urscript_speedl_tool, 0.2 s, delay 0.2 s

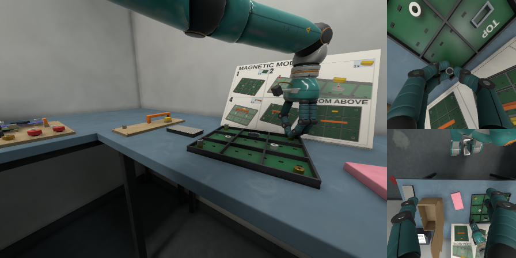R 232 -142 -9, 0 100 0, -84 0 54, 126, tips 0 -75 146, 12 74 147, -12 74 147. L 294 110 370, 0 100 1, -9 -1 100, 5, tips 0 11 145, 12 -12 146, -12 -10 146. Base. Head 33 16. Camera 942, 0 27 96, 100 0 0

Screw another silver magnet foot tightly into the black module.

speedl(in_tool([0.000, 0.000, 0.000, 0.00, 0.00, 0.00]), a=5) # right
rq_move(0) # right
set_thumb([0.000, 0.000, 0.000]) # right
set_index([0.000, 0.000, 0.000]) # right
set_middle([0.000, 0.000, 0.000]) # right
speedl(in_tool([-0.011, 0.000, 0.001, 0.00, -0.03, 2.06]), a=5) # left
rq_move(255) # left
set_thumb([0.000, 0.000, 0.000]) # left
set_index([0.000, 0.000, 0.000]) # left
set_middle([0.000, 0.000, 0.000]) # left
set_base([0.000, 0.000, 0.00])
set_head([0.00, 0.00])
